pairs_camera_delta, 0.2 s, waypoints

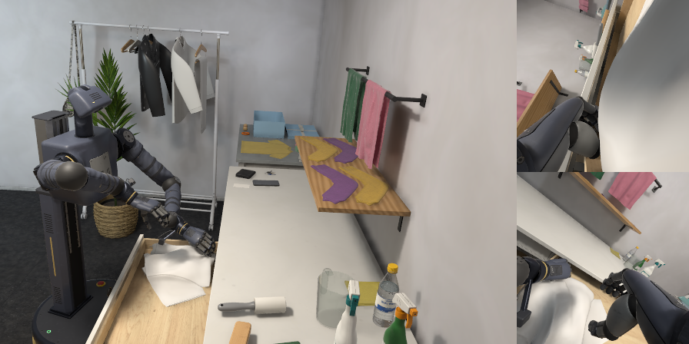R -400 207 1732, 24 92 31, 97 -20 -17, 59, tips 15 10 124, 21 84 126, 4 84 125, -13 84 121, -27 86 110. L -219 354 1903, 62 70 35, -52 5 85, 15, tips 14 -31 125, 21 -61 125, 4 -61 125, -13 -61 122, -28 -62 109. Base. Camera 1042, 6 -93 -35

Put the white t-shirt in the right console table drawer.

R: position x=+0 y=+0 z=+0 grip=-1 thumb thumb_x=+0 thumb_y=+0 thumb_z=+0 index index_x=+0 index_y=+0 index_z=+0 middle middle_x=+0 middle_y=+0 middle_z=+0 ring ring_x=+0 ring_y=+0 ring_z=+0 | L: position x=+0 y=+0 z=+0 grip=+7 thumb thumb_x=+0 thumb_y=+5 thumb_z=+0 index index_x=+0 index_y=-2 index_z=+0 middle middle_x=+0 middle_y=-2 middle_z=+0 ring ring_x=+0 ring_y=-3 ring_z=+0 little little_x=+0 little_y=-3 little_z=+0 | base forward=+0 left=+0 turn_left=+0.0
